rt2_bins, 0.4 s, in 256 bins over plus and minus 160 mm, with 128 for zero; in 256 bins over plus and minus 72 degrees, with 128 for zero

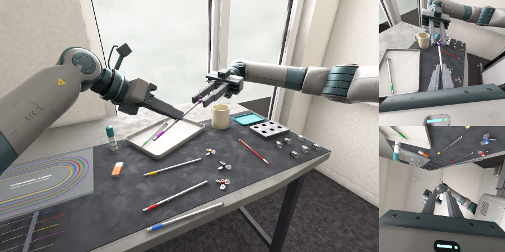R 649 -186 203, -25 95 -21, -96 -27 -6, 31. L 624 -82 191, -4 -81 -58, -94 -18 31, 7. Camera 197 164 409, 74 -49 -46, -57 -82 -3

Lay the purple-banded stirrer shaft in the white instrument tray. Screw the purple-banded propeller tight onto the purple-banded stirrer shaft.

0 128 128 129 92 205 96 206 128 128 128 128 128 128 255
